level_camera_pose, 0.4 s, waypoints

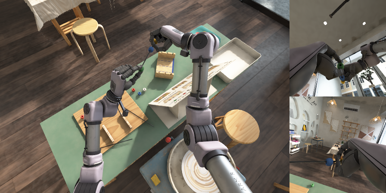R 34 453 462, -65 75 11, -47 -51 72, 0, tips 15 39 109, 21 51 110, 5 44 68, -12 41 59, -27 39 54. L -23 448 332, 76 -9 64, 16 98 -6, 9, tips 15 -28 124, 21 -59 126, 5 -44 66, -12 -41 59, -28 -39 53. Base. Head 0 65. Camera 806, 0 90 43, 100 0 0
R509613365435575511453449572000t500500500i500500500m500500500r500500500l500500500 L494612333576491564516598494009t500500500i500500500m500500500r500500500l500500500 B500500500 E500500

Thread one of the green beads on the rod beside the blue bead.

Rt502505498i500497498 L496612336576491564516598494000t501495499i499505498r500499499
